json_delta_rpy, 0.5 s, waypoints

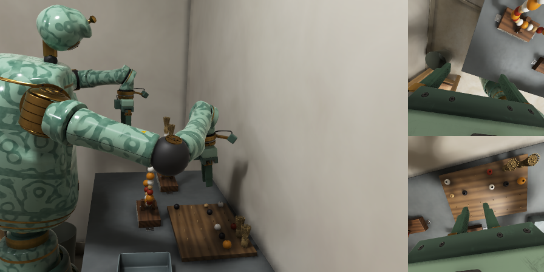R 536 -168 157, 12 -1 -99, -12 -99 0, 33. L 360 333 215, 0 -1 -100, 1 -100 1, 110. Base. Camera 123 -1173 583, 35 90 -25, 94 -35 6

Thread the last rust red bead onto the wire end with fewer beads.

{"right": {"position": {"x": 67.9, "y": -71.7, "z": -93.3}, "rotation": {"roll": -0.2, "pitch": -2.2, "yaw": 0.0}}, "left": {"position": {"x": -0.1, "y": -0.1, "z": -0.2}}}
